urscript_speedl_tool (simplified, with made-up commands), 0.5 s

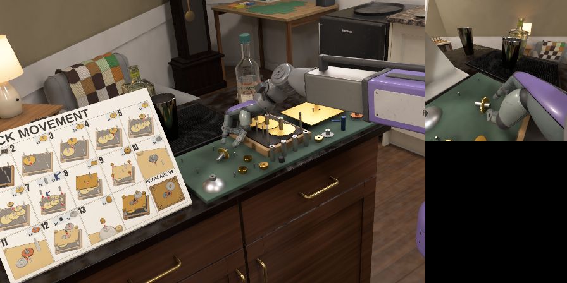R -18 543 1071, -39 80 -46, -76 0 66, 9, tips 15 28 122, 15 67 123, 6 36 87, -8 31 78, -18 32 70. Base. Camera 599, -5 45 89, 99 12 0

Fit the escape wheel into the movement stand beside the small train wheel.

speedl(in_tool([-0.002, 0.001, 0.040, 0.02, 0.01, -0.04]), a=5)
rq_move(232)
set_thumb([0.000, 0.000, 0.000])
set_index([0.000, 0.000, 0.000])
set_middle([0.000, 0.000, 0.000])
set_ring([0.000, 0.000, 0.000])
set_little([0.000, 0.000, 0.000])
set_base([0.000, 0.000, 0.000])
